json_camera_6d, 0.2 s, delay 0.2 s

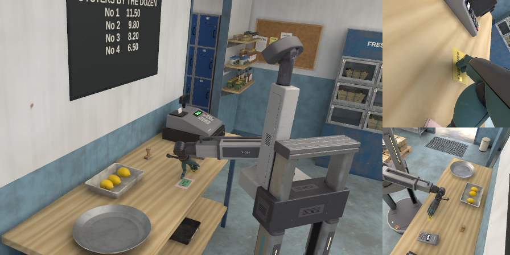R -22 298 2059, 7 98 18, 41 -19 89, 93, tips 14 -36 105, 21 131 99, 4 132 103, -12 132 100, -32 124 76. Camera 1895, 9 -93 -35
{"arm": {"position": [-0.022, 0.298, 2.059], "rotation": [-0.911, -0.012, 0.412, 0.407, -0.188, 0.894], "gripper": 0.093, "thumb": [0.014, -0.036, 0.105], "index": [0.021, 0.131, 0.099], "middle": [0.004, 0.132, 0.103], "ring": [-0.012, 0.132, 0.100], "little": [-0.032, 0.124, 0.076]}}

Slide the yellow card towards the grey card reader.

{"arm": {"position": [0.011, 0.296, 2.079], "rotation": [-0.873, -0.038, 0.486, 0.486, -0.160, 0.859], "gripper": 0.093, "thumb": [0.015, -0.037, 0.105], "index": [0.021, 0.131, 0.099], "middle": [0.005, 0.131, 0.104], "ring": [-0.012, 0.132, 0.099], "little": [-0.032, 0.124, 0.076]}}
